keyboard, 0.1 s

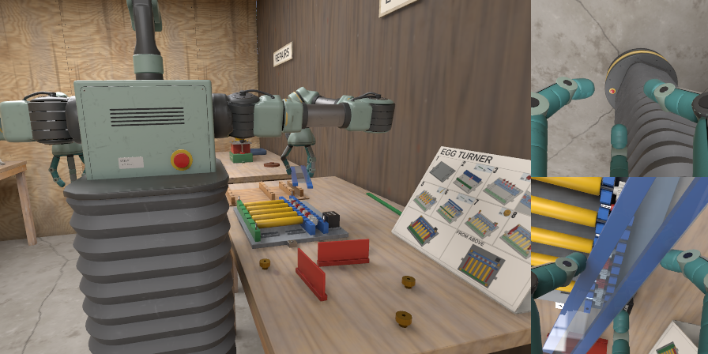R 122 220 1125, 1 100 -1, 100 -1 -5, 78, tips 0 -42 146, 42 26 147, -42 27 147. L -629 223 1038, 0 100 0, 45 0 89, 54, tips 0 35 147, 31 -18 147, -31 -18 147. Base. Camera 387, 0 21 98, 100 2 0

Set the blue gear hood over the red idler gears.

R> a1 f17 q3 x15
